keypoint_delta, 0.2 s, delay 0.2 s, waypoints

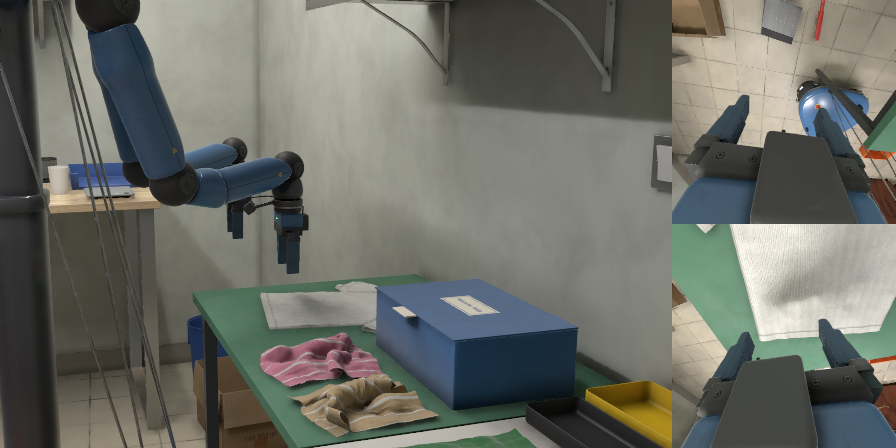R -110 440 1916, 0 100 0, 25 0 -97, 94. L -280 440 2318, 0 100 0, 26 0 -97, 94. Base. Camera 1334, 0 18 98, 100 0 0

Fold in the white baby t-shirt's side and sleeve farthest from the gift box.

R496499503501501496498500505 L529497476497501509502501492 B500500500
